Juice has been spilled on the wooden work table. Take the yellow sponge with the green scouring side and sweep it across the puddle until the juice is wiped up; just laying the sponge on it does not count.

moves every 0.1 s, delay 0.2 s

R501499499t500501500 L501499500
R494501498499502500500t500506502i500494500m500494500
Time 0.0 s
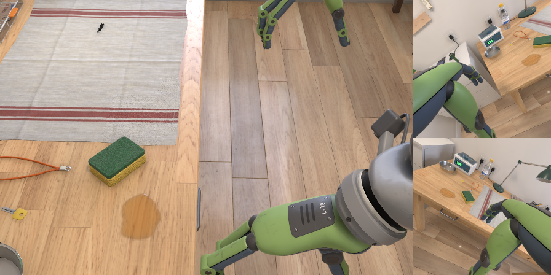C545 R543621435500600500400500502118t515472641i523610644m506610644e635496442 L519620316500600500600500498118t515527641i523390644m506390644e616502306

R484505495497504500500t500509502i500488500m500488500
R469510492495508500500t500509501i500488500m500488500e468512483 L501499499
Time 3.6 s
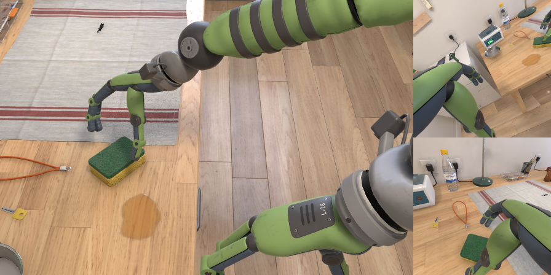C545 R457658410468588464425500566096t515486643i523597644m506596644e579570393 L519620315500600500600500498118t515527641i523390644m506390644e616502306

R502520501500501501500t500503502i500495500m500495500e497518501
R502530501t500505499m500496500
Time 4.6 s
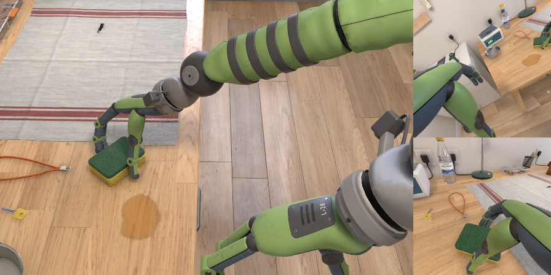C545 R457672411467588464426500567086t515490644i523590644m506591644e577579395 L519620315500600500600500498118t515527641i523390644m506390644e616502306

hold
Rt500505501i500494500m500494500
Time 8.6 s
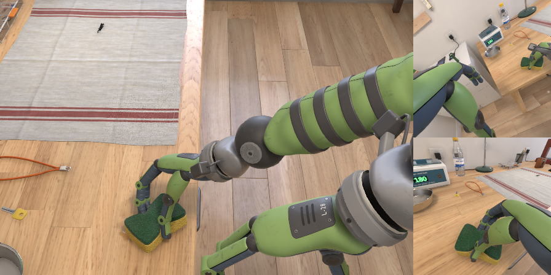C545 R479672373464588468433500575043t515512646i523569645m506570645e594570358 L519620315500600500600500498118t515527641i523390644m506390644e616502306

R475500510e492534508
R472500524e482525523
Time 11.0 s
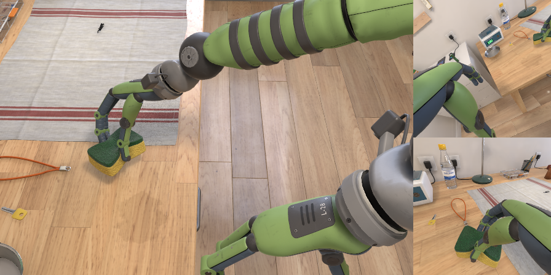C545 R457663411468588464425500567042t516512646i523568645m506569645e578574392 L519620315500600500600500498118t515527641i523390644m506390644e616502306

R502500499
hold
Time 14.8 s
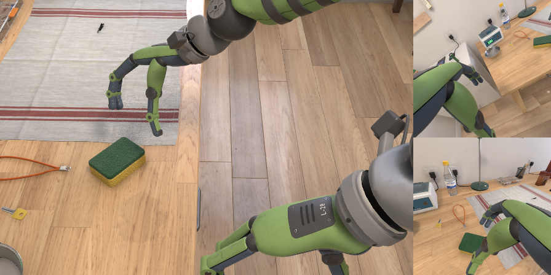C545 R468644411468588464425500567092t515488642i523594644m506594644e585549389 L519620315500600500600500498118t515527641i523390644m506390644e616502306

hold
hold
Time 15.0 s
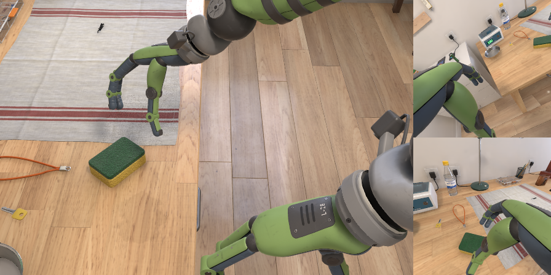C545 R468644411468588464425500567092t515488642i523594644m506594644e585549389 L519620315500600500600500498118t515527641i523390644m506390644e616502306

hold
hold
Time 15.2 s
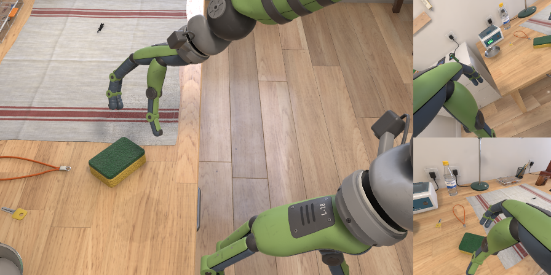C545 R468644411468588464425500567092t515488642i523594644m506594644e585549389 L519620315500600500600500498118t515527641i523390644m506390644e616502306

hold
hold
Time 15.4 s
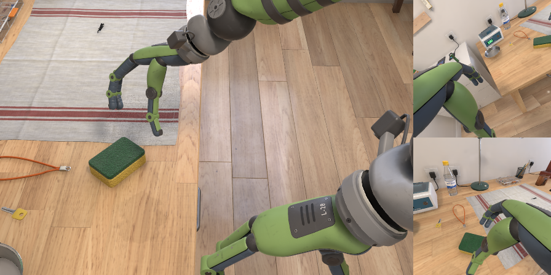C545 R468644411468588464425500567092t515488642i523594644m506594644e585549389 L519620315500600500600500498118t515527641i523390644m506390644e616502306

hold
hold
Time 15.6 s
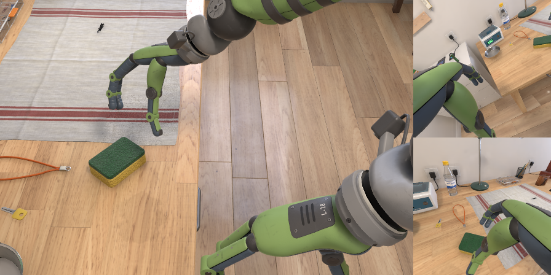C545 R468644411468588464425500567092t515488642i523594644m506594644e585549389 L519620315500600500600500498118t515527641i523390644m506390644e616502306

hold
hold
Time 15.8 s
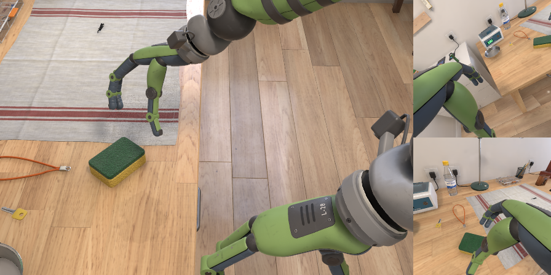C545 R468644411468588464425500567092t515488642i523594644m506594644e585549389 L519620315500600500600500498118t515527641i523390644m506390644e616502306

hold
hold
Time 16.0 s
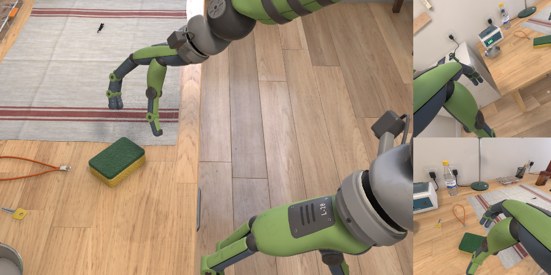C545 R468644411468588464425500567092t515488642i523594644m506594644e585549389 L519620315500600500600500498118t515527641i523390644m506390644e616502306

done
